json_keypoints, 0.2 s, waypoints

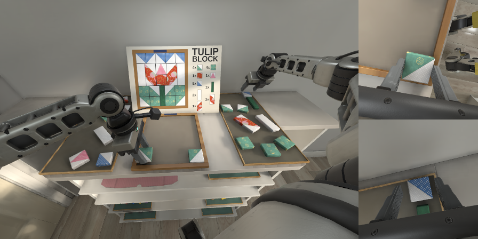R 509 -676 51, 45 -21 -87, -43 -90 0, 58. L 376 -43 48, -8 -18 -98, -91 42 0, 48. Base. Head -27 43. Camera 114 -38 410, 65 -34 -68, -46 -89 0
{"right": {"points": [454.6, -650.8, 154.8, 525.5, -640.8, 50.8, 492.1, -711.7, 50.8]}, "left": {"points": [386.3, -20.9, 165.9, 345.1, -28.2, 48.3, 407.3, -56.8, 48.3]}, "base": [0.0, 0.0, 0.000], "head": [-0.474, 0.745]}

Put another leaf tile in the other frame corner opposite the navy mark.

{"right": {"points": [454.8, -650.4, 141.4, 525.8, -640.4, 37.5, 492.5, -711.4, 37.5]}, "left": {"points": [386.9, -19.5, 157.0, 351.4, -29.5, 39.4, 402.3, -52.8, 39.3]}, "head": [-0.471, 0.746]}
